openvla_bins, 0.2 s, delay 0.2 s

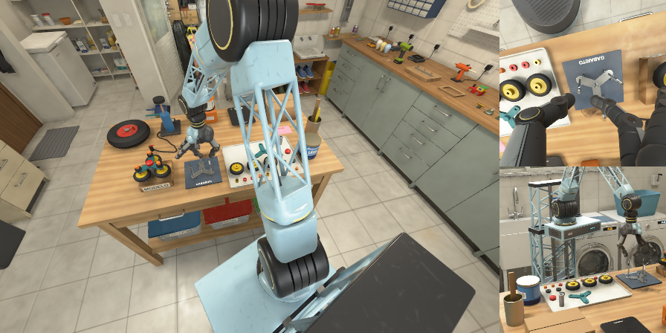R -214 -59 930, 0 64 76, -100 -1 0, 26, tips 0 -26 176, 30 125 157, 0 24 178, -30 125 157. Camera 1711, 0 -65 -76

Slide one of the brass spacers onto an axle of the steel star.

161 139 124 129 142 143 44 128 128 128 128 128 128 128 128 128 128 128 128
